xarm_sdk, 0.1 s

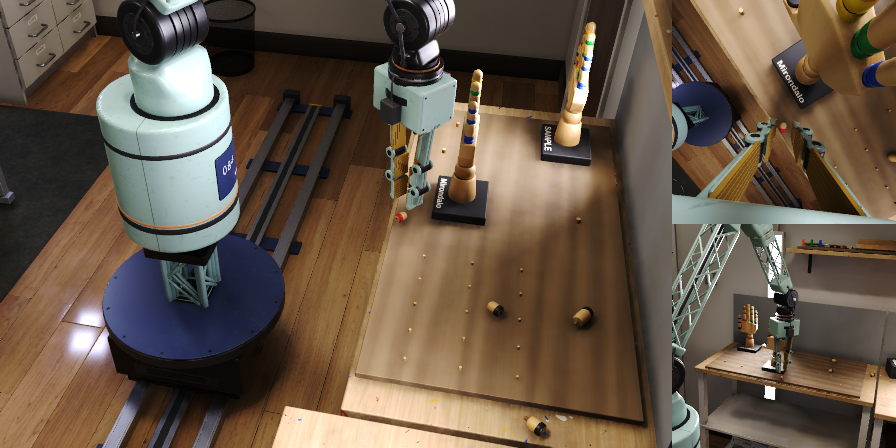R 584 -257 81, 0 0 -100, 77 -64 0, 30. Base. Camera 690 -1370 917, -16 75 -64, 98 21 0
arm.set_servo_cartesian([583.7, -256.7, 81.3, -179.9, -0.3, 50.1])
arm.set_gripper_position(143)
base.move(0.0, 0.0, 0.0)

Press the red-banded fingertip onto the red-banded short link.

arm.set_servo_cartesian([583.5, -256.1, 81.7, -180.1, -0.2, 50.4])
base.move(0.0, 0.1, 0.0)
